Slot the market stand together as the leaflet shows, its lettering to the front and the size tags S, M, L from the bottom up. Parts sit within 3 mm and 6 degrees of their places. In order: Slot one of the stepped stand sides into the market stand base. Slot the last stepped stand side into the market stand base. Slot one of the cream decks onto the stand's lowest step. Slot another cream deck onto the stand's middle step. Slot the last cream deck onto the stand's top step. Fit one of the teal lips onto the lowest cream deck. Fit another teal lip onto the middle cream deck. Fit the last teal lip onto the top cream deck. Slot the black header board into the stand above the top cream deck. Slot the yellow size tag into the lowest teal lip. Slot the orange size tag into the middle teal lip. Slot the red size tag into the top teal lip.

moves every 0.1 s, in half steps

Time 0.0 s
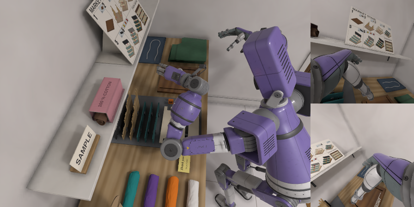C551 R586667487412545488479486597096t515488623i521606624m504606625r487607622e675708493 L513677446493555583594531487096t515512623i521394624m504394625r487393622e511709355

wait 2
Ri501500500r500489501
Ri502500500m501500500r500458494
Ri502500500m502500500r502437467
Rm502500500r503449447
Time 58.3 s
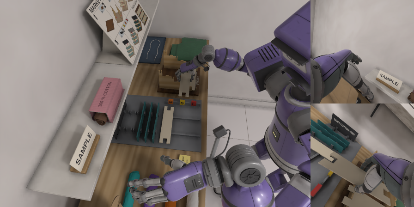C551 R537724478498600503401498515053t515513624i524581626m506581625r489543555e631697461 L493628297427555540563531571096t515512623i521394624m504394625r487393622e565675264

R506508608502502499500
R498510606504502499500
R489514598504502499500
R482518590
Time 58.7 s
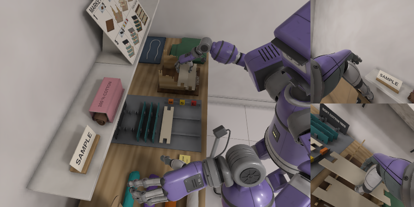C551 R536727500499600505401498516053t515513624i524581626m506581625r489543555e628692466 L493628298427555540563531571096t515512623i521394624m504394625r487393622e565675264

R481516567
R486510545
R493506522
hold
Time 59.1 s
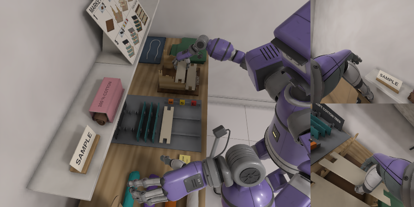C551 R533729508499600505401498516053t515513624i524581626m506581625r489543555e622690469 L493628298427555540563531571096t515512623i521394624m504394625r487393622e565675264

hold
hold
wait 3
R496498501
R491500501499502498500
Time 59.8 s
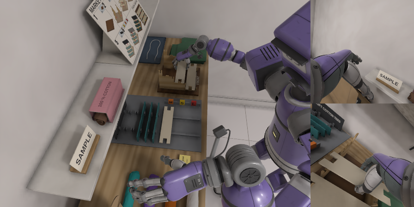C551 R533729508499600505401498516053t515513624i524581626m506581625r489543555e622690469 L493628298427555540563531571096t515512623i521394624m504394625r487393622e565675264

R491506501
R494514499
R498514497
R499512496
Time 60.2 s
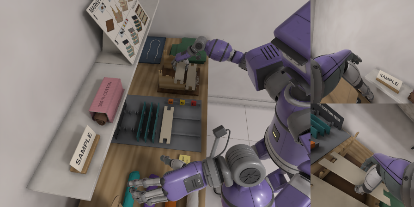C551 R532731508500600505401499517053t515513624i524581626m506581625r489543555e621690469 L493628298427555540563531571096t515512623i521394624m504394625r487393622e565675264

R499508496
R499506496498500501500
R499504498496500501500
R501506502494500502500
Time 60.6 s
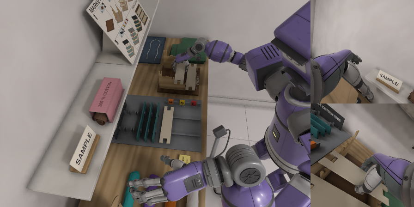C551 R532732507499600503401499517053t515513624i524580626m506581625r489543555e621691469 L493628297427555540563531571096t515512623i521394624m504394625r487393622e565675264

R499506503494500502500
R499506503496500501500
R500504500
hold
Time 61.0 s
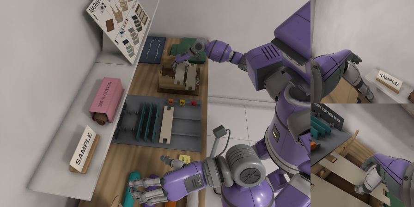C551 R532733508499600500401499517053t515512624i524580626m506580625r489543555e620691469 L493628298427555540563531571096t515512623i521394624m504394625r487393622e565675264

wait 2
R500500500t500509499i499495499m500496499
Rt501500500i500499500m500499500
Rt500499500i500501500m500501500
Rt500499500i500502500m500502500
Rt500499500i500503500m500503500
R500496500t500498500i500503500m500503500
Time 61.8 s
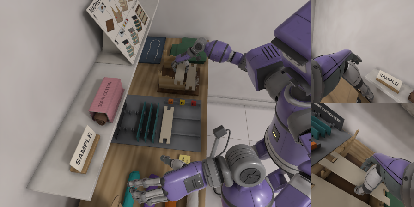C551 R532733507499600500401499517059t515510624i524583625m507583625r489543555e620691469 L493628298427555540563531571096t515512623i521394624m504394625r487393622e565675264

R499482498t500494500i500506500m500506500r500499504
R498468494t500495500r500499505
R495458474t500497500i500503500m500503500r500499506
R490456452r501499505
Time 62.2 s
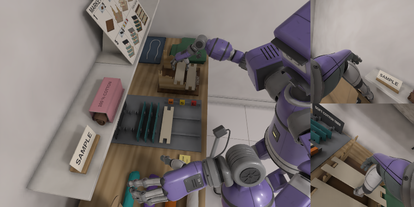C551 R531726504499600500401499517068t515505625i524588625m507588625r489542561e621689470 L493628298427555540563531571096t515512623i521394624m504394625r487393622e565675264

R485452426r501499505
R486454409
R486462397498498501500r500499502
R486476394
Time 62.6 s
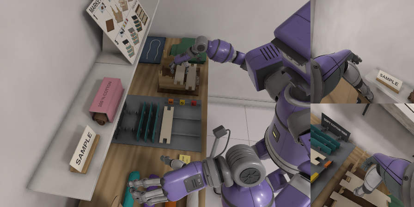C551 R528718485498600500401498516068t515505624i524588625m507588625r490540565e623690469 L493628297427555540563531571096t515512623i521394624m504394625r487393622e565675264

R485494393r500500501
R485512393
R484528394500498500500
R481540400
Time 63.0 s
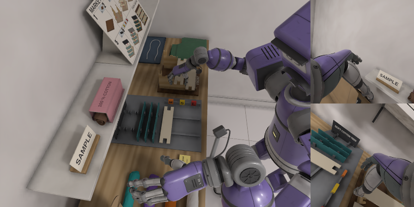C551 R525721462498600501401498516068t515505624i524588625m507588625r490541566e621694466 L493628298427555540563531571096t515512623i521394624m504394625r487393622e565675264

R477548403e476536470
R475550407498498501500e470540465
R470550405e465540461
R467550405500498500500e459540455
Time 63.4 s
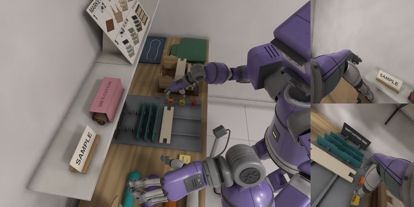C551 R519732442498600500401498515068t515505624i524588625m507588625r490541566e615702459 L493628298427555540563531571096t515512623i521394624m504394625r487393622e565675264

R464546404500498500500e455540448
R463544407
R461540411
R463534417
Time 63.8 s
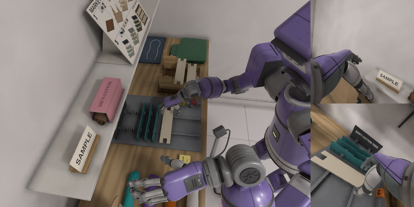C551 R511740423499600500401498514068t515505624i524588625m507588625r490541566e605710448 L493628297427555540563531571096t515512623i521394624m504394625r487393622e565675264

R471524433500498500500
R479516454
R489508479
hold
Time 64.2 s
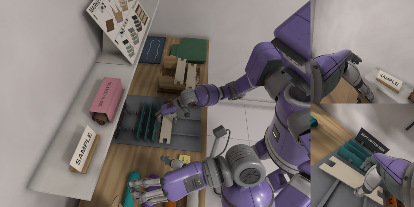C551 R507743415499600501401499514068t515505624i524588625m507588625r490541566e599713440 L493628297427555540563531571096t515512623i521394624m504394625r487393622e565675264

R500500500
hold
hold
R500516500499500503500
R501530502
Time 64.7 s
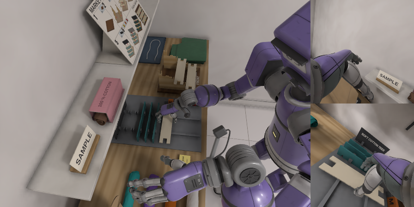C551 R507746415498600500401498514068t515505625i524588625m507588625r490541566e600714440 L493628297427555540563531571096t515512623i521394624m504394625r487393622e565675264

R503536501
R500530500
R500518500
hold
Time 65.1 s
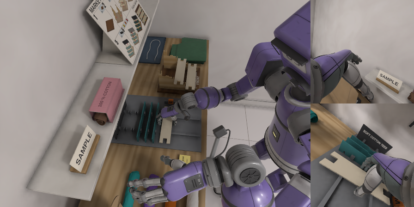C551 R507751415497600500401497514068t515505624i524588625m507588625r490541566e602714439 L493628297427555540563531571096t515512623i521394624m504394625r487393622e565675264

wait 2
R500502500t500505500i500495500m500495500
hold
Ri500495500m500495500
Rt500504500i500495500m500495500
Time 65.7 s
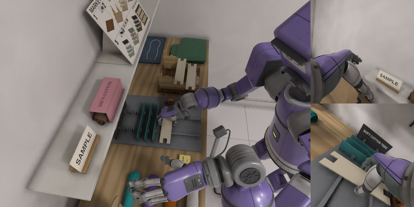C551 R507751415497600500401497514059t515509625i524584625m507584625r490541566e602714439 L493628298427555540563531571096t515512623i521394624m504394625r487393622e565675264

Rt500504500i500495500m500495500
Rt500504500i500495500m500495500
Rt500503500i500499500m500499500
Rt500510499i500497500m500496499r500500498
Rt501517498i499494499m500493498r500500497
